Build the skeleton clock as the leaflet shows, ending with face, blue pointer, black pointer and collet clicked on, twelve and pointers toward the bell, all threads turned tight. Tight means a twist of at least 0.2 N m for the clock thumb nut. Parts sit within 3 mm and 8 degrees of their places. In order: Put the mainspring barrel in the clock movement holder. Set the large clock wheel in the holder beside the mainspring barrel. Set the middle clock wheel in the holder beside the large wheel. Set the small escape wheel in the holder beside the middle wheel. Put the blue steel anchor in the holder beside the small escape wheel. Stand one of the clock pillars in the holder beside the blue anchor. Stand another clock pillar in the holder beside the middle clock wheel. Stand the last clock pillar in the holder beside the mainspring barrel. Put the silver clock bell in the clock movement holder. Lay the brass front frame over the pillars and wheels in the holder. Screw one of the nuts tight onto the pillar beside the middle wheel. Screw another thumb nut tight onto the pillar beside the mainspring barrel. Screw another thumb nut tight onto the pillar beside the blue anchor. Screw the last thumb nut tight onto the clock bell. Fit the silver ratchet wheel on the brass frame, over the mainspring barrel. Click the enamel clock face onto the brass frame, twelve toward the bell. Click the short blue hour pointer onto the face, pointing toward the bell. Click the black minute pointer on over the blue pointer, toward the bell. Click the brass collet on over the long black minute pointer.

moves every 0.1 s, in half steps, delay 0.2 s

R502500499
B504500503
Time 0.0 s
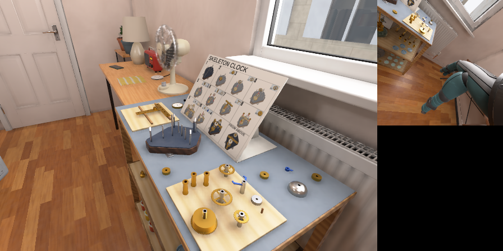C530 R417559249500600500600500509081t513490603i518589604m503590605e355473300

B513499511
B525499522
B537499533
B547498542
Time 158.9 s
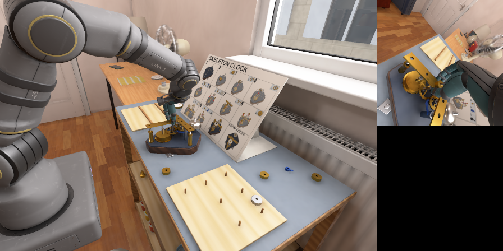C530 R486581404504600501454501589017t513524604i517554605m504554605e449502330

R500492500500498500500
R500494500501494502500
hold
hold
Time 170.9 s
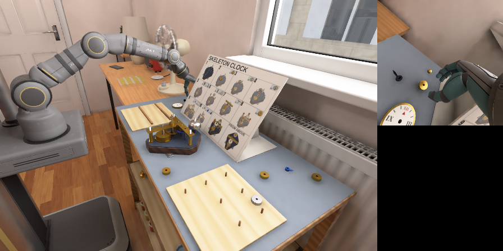C530 R506590489499600500597501526036t513515604i520564605m506564605e416526441

R502514499
hold
hold
hold
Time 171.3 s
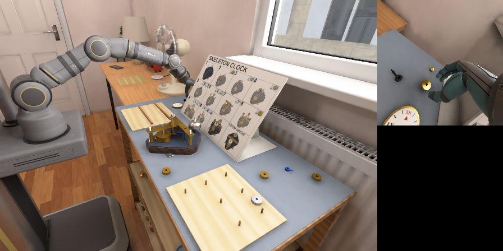C530 R507594489500600500597500524036t513515604i520564605m506564605e416528442

hold
R495508508
R492516517
R490526518
R493530511
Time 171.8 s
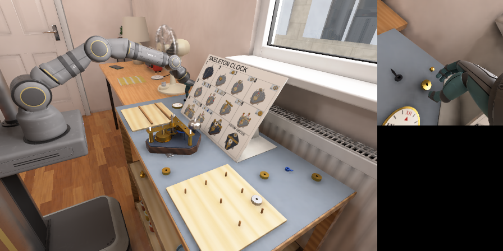C530 R507595490500600500597500524036t513515604i520564605m506564605e416528442

R498530504
R500524500
R502516499
R501510497
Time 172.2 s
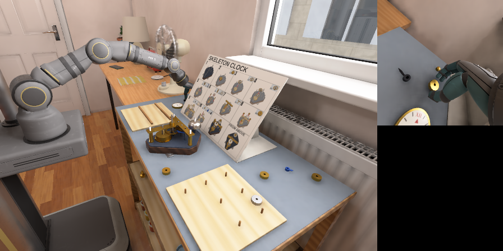C530 R505600492500600500597500524036t513515604i520564605m506564605e416531444

R501506497
hold
hold
R500500500
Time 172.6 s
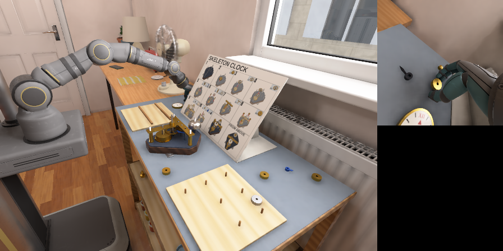C530 R506602492500600500597500524036t513515604i520564605m506564605e416532444

R500498500
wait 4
Rt500505500i500496500m500495500
hold
Ri500496500m500495500
Rt500504500i500496500m500495500
Rt500503500i500496500m500495500
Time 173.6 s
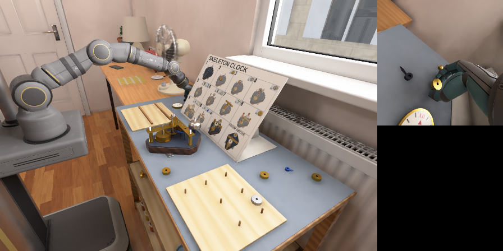C530 R506602492500600500597500524030t513518604i520561605m506560605e416532444

Rt500503500i500496500m500495500
Rt500504500i500496500m500495500
Rt500499500i500496500m500501500
Ri500498500m500501500
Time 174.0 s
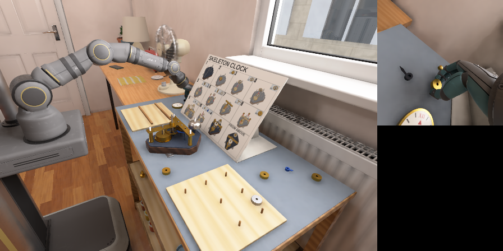C530 R506602492500600500597500524022t513521604i520557605m506555605e416532444

Rt500505499i500499500m500497499
hold
hold
hold
R501488497
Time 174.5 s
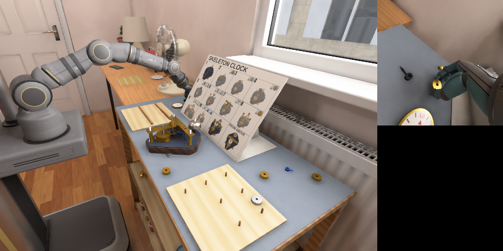C530 R506602492500600500597500524021t513522604i520555605m506554605e416532444

R501476497
R501466497
R500460500
R500458500
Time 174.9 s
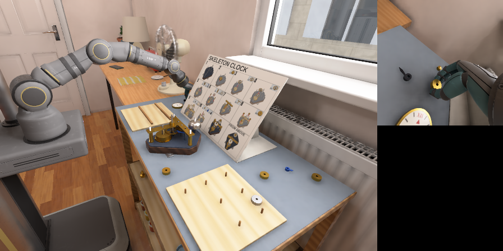C530 R506600492500600500597500524020t513522604i520555606m506554606e416531444

R500458500
R502456499
R502456499
R501456497
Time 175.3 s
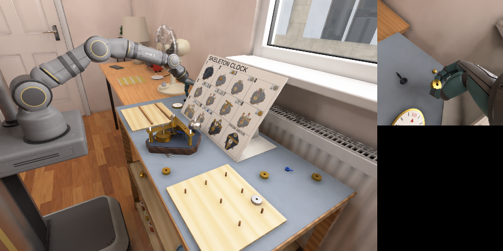C530 R505593492500600500597500524020t513522604i520555606m506554606e415528443

R499458498
R499458498
R500458500
R502456499
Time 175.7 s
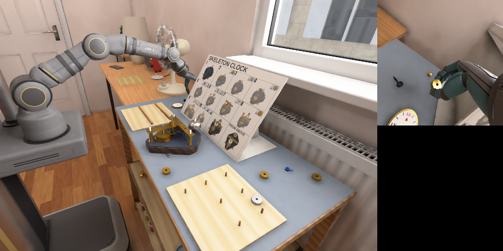C530 R506586492500600500597500524020t513522604i520555606m506554606e415526442

R499454498
R490448487
R478442471
R458442444498498501500
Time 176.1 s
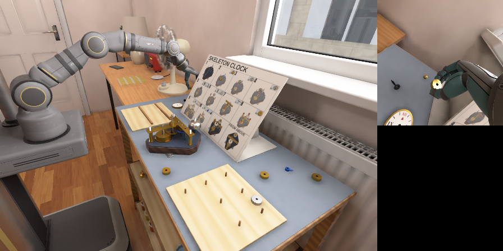C530 R506579492500600500597500524020t513522604i520555606m506554606e415525442

R438446419
R425454401498496501500
R420460390
R420466382500496500500
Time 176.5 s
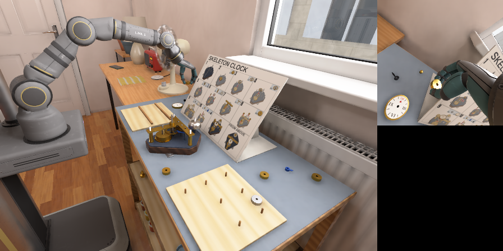C530 R498570483500600500597500524020t513522604i520555606m506554606e408513437

R423472379500496500500
R428476375499494503500
R435478373499494503500
R447480368499494503500
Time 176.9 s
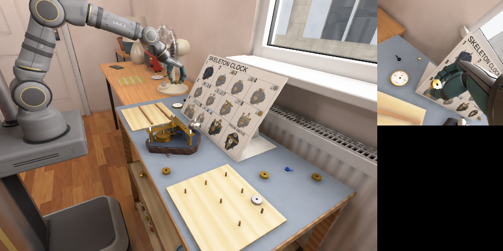C530 R485564464501600500596499527020t513522604i520555606m506554606e394498423

R458482364498494501500
R479488360498492501500
R502494362498492501500
R533508374499492503500
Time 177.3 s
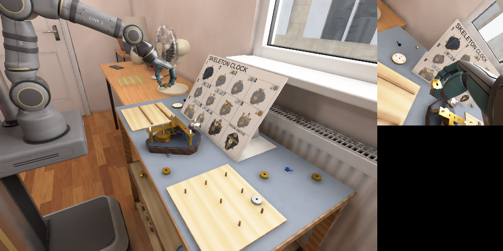C530 R477561442501600500595499530020t513522604i520555606m506554606e382492411

R554522394499492503500
R560542423
R551556450
R531562474499498498500
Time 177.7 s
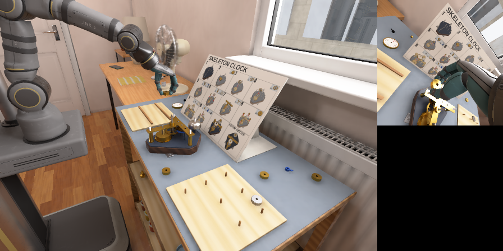C530 R481563423499600500594501535020t513522604i520555606m506554606e382492408

R516558488
R504548495
R502536499
R500524500
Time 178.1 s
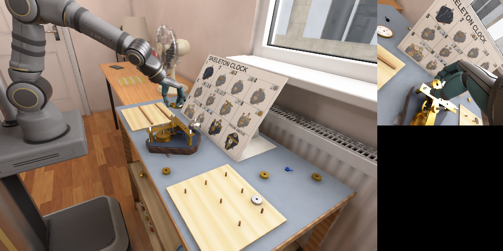C530 R487572418500600500593500536020t513522604i520555606m506554606e391495409

R500516500
hold
R500504500
R500502500
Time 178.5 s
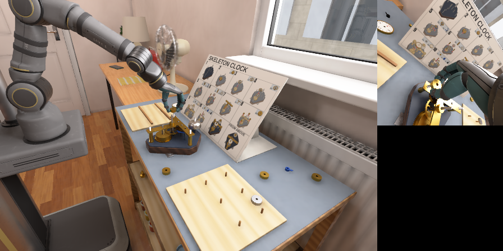C530 R487577418500600500593500536020t513522604i520555606m506554606e393495410

hold
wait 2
Rt501504499i499498499
R501500502
hold
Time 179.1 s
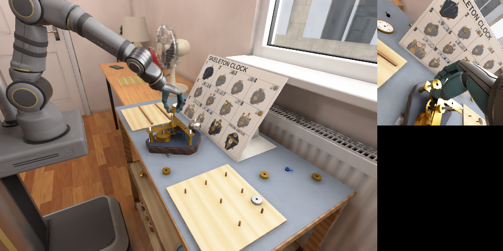C530 R487577418500600500593500536020t513522604i520555606m506554606e393495410

hold
R502502503
R503504505
R503506505
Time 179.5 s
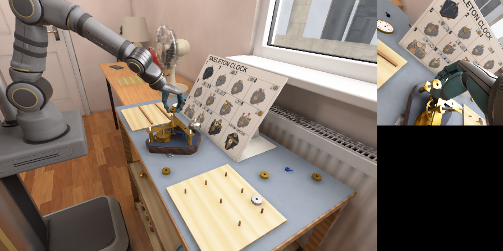C530 R487577418500600500593500536020t514522604i519555605m506554606e393495410

R502506503
R501506502
R500506500
R500506500
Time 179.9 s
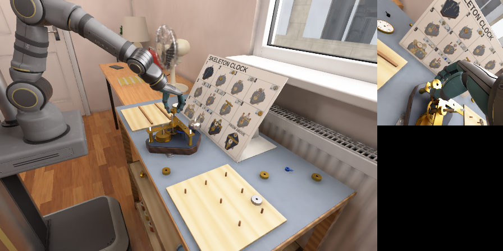C530 R487578419500600500593500536020t514522604i519555605m506554606e394496410

hold
R502504499
R502504499
Rt499504499i500499500
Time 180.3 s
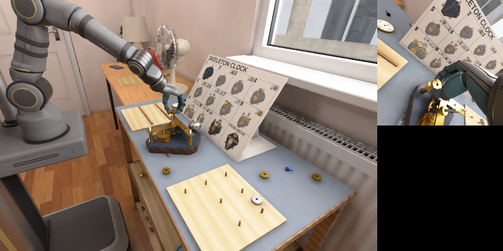C530 R487579419500600500593500536020t514522604i519555605m506554606e394496410

hold
hold
R500500500
hold
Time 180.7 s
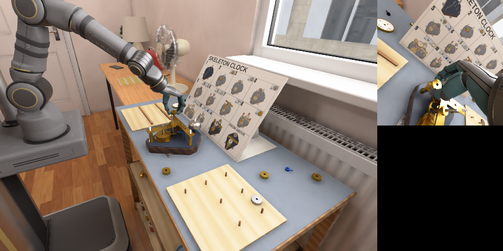C530 R487579419500600500593500536020t513522604i519555605m506554606e395496410

hold
R500502500
R500506500
R500512500
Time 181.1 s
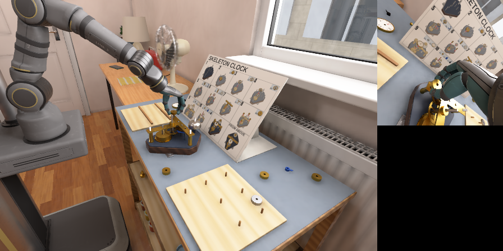C530 R487580419500600500593500536020t513522604i519555605m506554606e395496410

R500514500
hold
R500506500
hold
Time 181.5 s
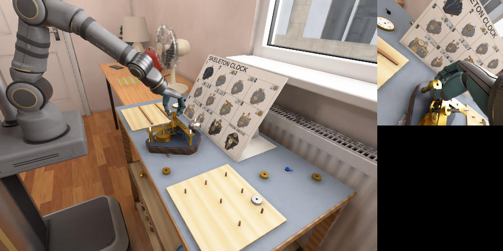C530 R487581419500600500593500536020t513522604i519555605m506554606e395496410

hold
hold
R500500500500516500500t500508499i500497499m499495498
R500500500500534500500t501511498i500495499m499493498
R499500498500558500500
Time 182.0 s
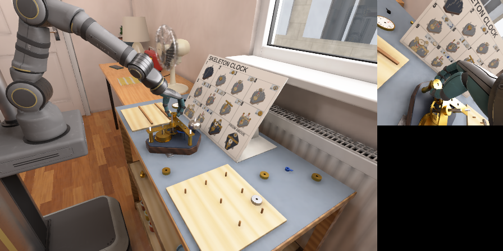C530 R487582419500600500593500536020t513522604i519555605m506554606e396496410

R499502498501576502500
R500504500501592502500m500492497e482518608
R502502499500606500500t501509498
R502498499496616498500i499495498
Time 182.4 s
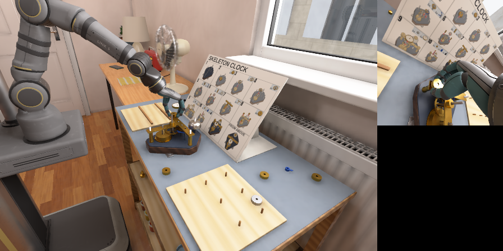C530 R487582418499600500600501504018t513524604i520555605m505555606e393496415

R502492499495624496500
R503492501495626496500
R502492499495628496500
R503494501496628498500t501510497m500496498
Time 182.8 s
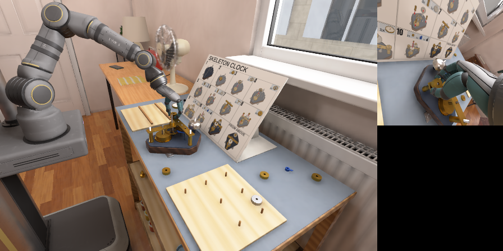C530 R487582418498600501582502442018t513523605i521555605m505553605e392505439

R503496501497628499500
R500498500497628499500
R500498500500628500500t505511497
R499500498500612500500
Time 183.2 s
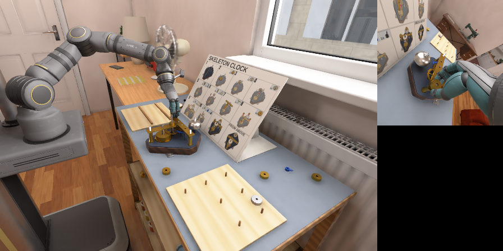C530 R487582418500600500522500403018t510523604i520554604m505552605e399523453

R501498497499576503500
R501498497
R502498496501514502500
hold
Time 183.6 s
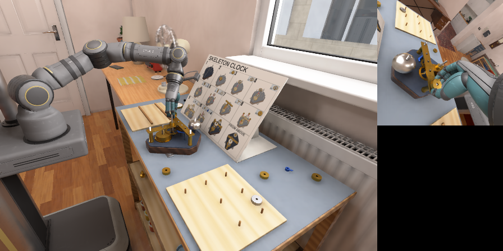C530 R486582419500600499466499406018t511523604i520554604m505553605e414533449

hold
R502496499502498499500t504509498
R502496499502496499500t502504500i500498500m500499500
R502496499500494500500t500499500i500501500m500501500
R502496499500490500500t500499500i500501500m500501500
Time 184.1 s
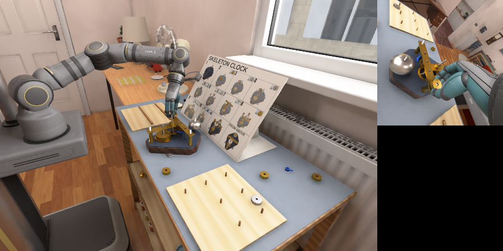C530 R486582419500600500463499407018t511523604i520554604m505552605e415534447

R502498499501472502500t500498500i500502500m500502500
R502498499501448502500t500498500i500502500m500502500
R502500499501412502500t500497500i500503500m500503500
R500498500500384500500i500501500m500503500e403434534
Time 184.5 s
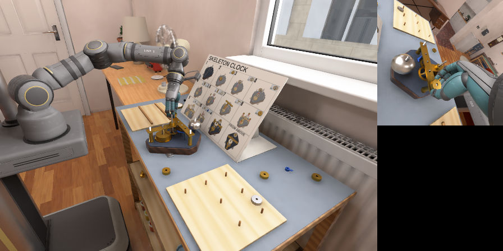C530 R487581418500600500469500405022t511521605i520556605m505554605e414533448

R499500498500366500500
R497500499500358500500t501499500i500501500m500503500
R499500498500356500500t501500500
R497502499500358500500i500502500
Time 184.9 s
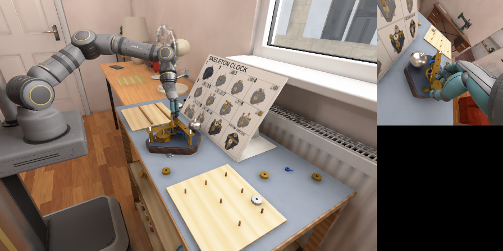C530 R487581419499600501525501403027t511518605i520558605m505558605e401524453

R497504499501366497500t501500500
R498504501501376497500
R501498502501386497500e505436344
R501492502501394497500
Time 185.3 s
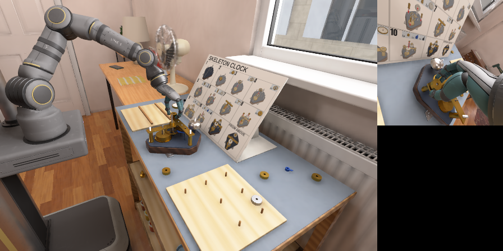C530 R486582418498600500587502451029t512518605i520559605m505560605e392505439

R503490501501398497500
R503490501503394498500m501502501
R504490500503380498500m501502501
R506492501505368497500
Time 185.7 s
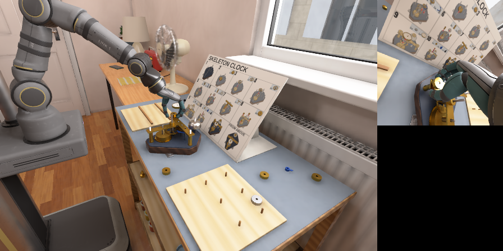C530 R486583418498600499599502511028t513518605i520560605m505559605e393496416

R506492501505358497500
R504494500506356499500
R502496499506354501500m499499500
R501498497506354501500
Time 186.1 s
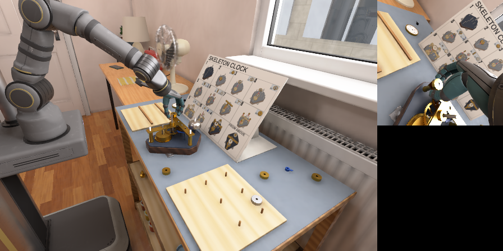C530 R486582419499600498568502573029t513518605i520560605m506561606e402499407

R501500497504354502500
R500500496503356501500
R500500496501356502500
R498500497501378502500
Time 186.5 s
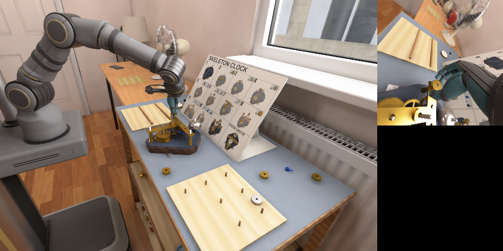C530 R487581419500600499492501600029t513518605i520560605m505560606e418512402

R499500498499420503500
hold
hold
R499500498
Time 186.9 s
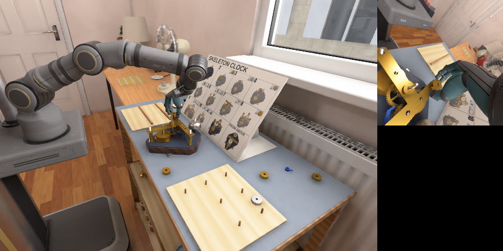C530 R487581419501600500429500571029t513518605i520560605m505560606e430529404

hold
Rt500503500i500499501m500497500
R500500500500502500500t500505500i500496501m500494500
R500500500500504500500t500505500
R500500500500506500500t500505500i500494500m500494500
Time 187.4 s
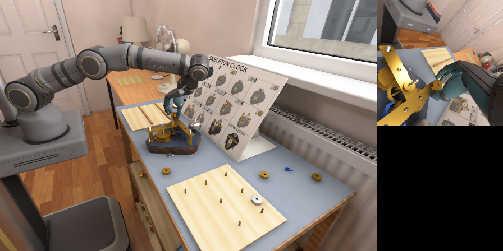C530 R487581418500600500425500566028t513519605i520560605m505559606e431531404

R500500500500506500500t500499500i500493500m500499500
R500500500500506500500i500493499
R500500500500508500500t500502499i499498499m500497498
R502500499500526500500t501508498i499498499m500495498
